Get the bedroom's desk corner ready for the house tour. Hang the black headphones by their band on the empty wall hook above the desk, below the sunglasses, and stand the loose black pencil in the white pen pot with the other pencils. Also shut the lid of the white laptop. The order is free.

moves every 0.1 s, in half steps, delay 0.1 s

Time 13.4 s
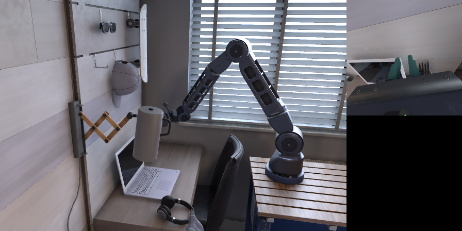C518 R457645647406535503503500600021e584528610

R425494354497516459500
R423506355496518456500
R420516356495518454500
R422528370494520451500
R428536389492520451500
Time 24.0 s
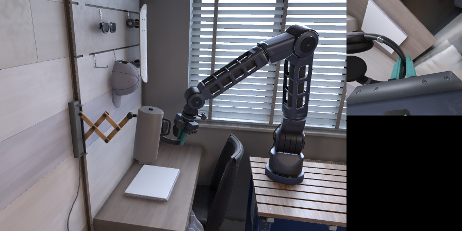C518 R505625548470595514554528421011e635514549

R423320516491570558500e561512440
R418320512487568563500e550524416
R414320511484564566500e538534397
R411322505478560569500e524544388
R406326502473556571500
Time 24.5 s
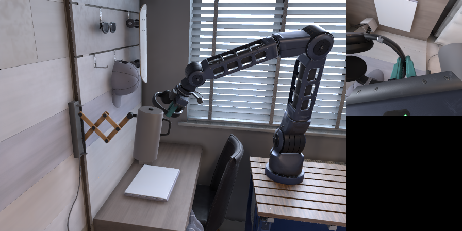C518 R491595550448582525505532405011e643516539

R401332498468550574500
R397340492466544575500
R394352489461536576500
R392362482457530576500
R390374477453524575500
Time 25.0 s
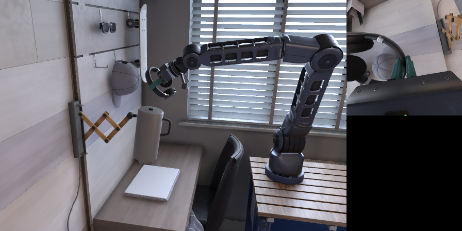C518 R472564550424558531464503407011e641526519

R387386472449518575500
R385402467446512572500
R386418463444506572500
R390436458450498565500
R399450457458494560500
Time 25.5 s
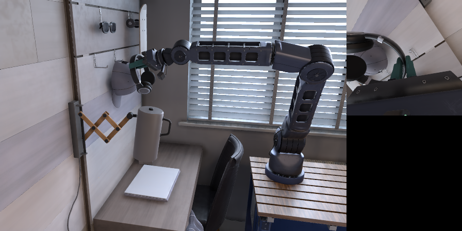C518 R449541543407524527465449421011e626536507

R412466461469492548500
R431478468477492536500
R455488478486494523500
R476494490494496513500
hold
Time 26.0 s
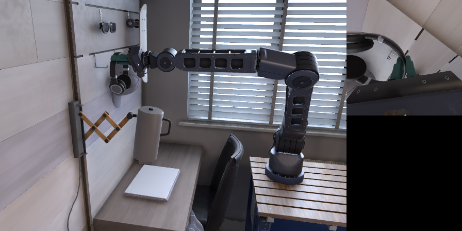C518 R434535537402501520485428432011e615540507

hold
hold
hold
R475510506
R447522513
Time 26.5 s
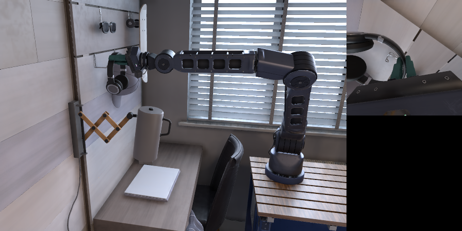C518 R433535536402500519487427432011e615540507

R423532520
R416536522502498501500
R428542520
R444546515
R467548510
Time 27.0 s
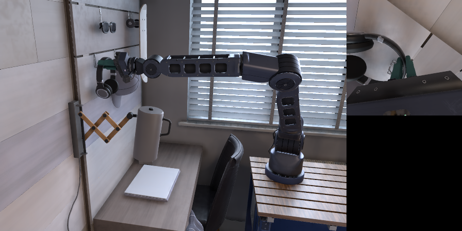C518 R420541539402500519487428432011e603542510

R484546505
R493542502
R498536499
hold
R500512500
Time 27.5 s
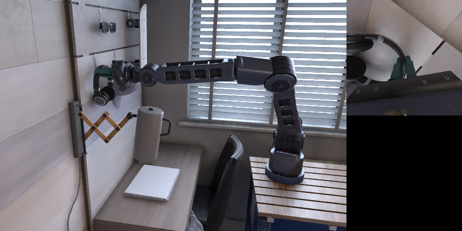C518 R417549540402499519488428431011e599544511

hold
hold
R500500500500500500500
hold
hold
hold
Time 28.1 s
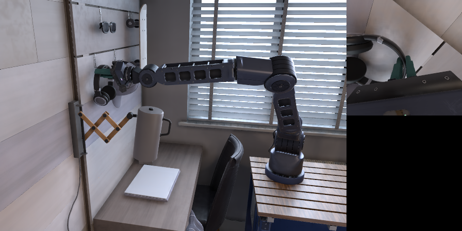C518 R417550540402499519488429431011e599544511

R500500500500500500500
hold
hold
hold
R500500500500500500533
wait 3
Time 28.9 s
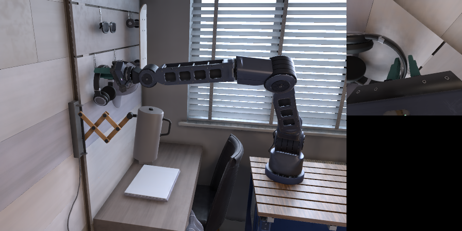C518 R417550540402499519488429431043e599544511

hold
R518502496496500501500
R548508491
R580504487
R605498490498500499500
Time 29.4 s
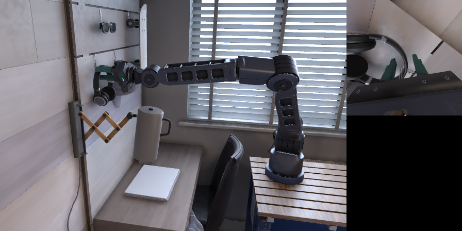C518 R421550540402499519488428432044e601543510

R620484497
R626476503
R619470509
R604472510
R575480509
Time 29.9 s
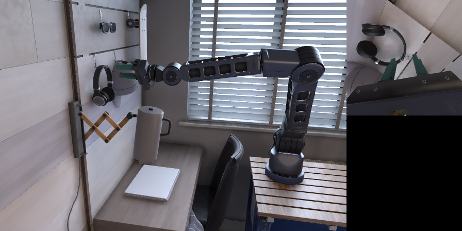C518 R445546539402499518488428432044e626534511

R544488507
hold
hold
hold
hold
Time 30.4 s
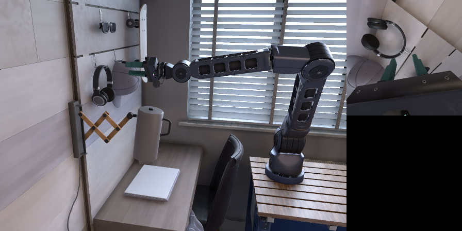C518 R450545540402500518488428432044e631532511

hold
hold
R501498498
hold
hold
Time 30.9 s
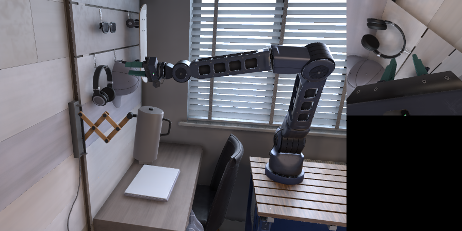C518 R450545540402500519488428432044e631532511

hold
hold
hold
hold
hold
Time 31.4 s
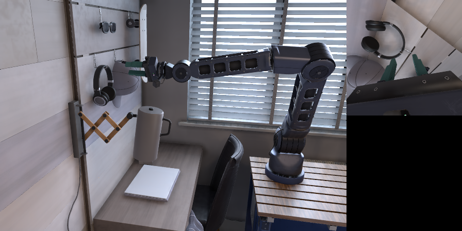C518 R450545540402500519488428432044e631532511

hold
hold
hold
hold
hold
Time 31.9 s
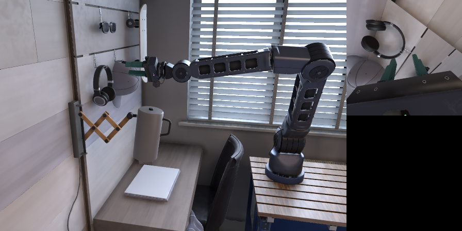C518 R450545540402500519488428432044e631532511

hold
hold
hold
hold
hold
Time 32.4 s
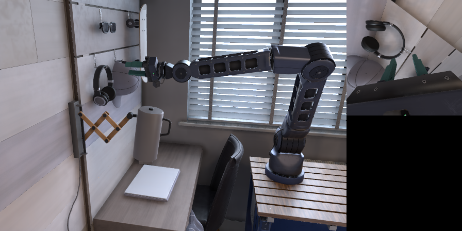C518 R450545540402500519488428432044e631532511

done
